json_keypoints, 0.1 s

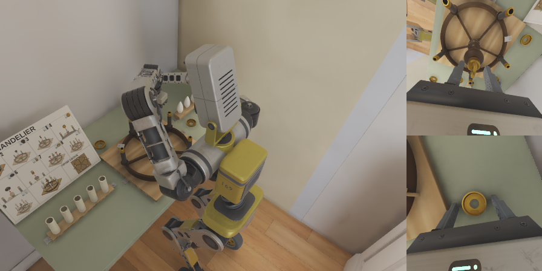R 621 -169 18, 9 47 -88, 98 -17 1, 76. L 371 0 282, 0 0 -100, 98 20 0, 44. Base. Camera -284 627 1147, 36 -57 -74, -79 -61 8
{"right": {"points": [610.5, -225.6, 123.1, 573.9, -160.4, 17.6, 668.4, -177.2, 18.2]}, "left": {"points": [371.2, 0.7, 401.5, 402.9, 7.0, 281.5, 339.9, -6.0, 281.5]}, "base": [0.0, 0.0, 0.000]}

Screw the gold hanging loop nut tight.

{"right": {"points": [610.3, -225.8, 123.1, 573.8, -160.6, 17.6, 668.3, -177.4, 18.2]}, "left": {"points": [371.2, 0.8, 401.2, 383.3, 3.0, 281.2, 359.5, -1.9, 281.2]}, "base": [0.1, 0.0, 0.000]}
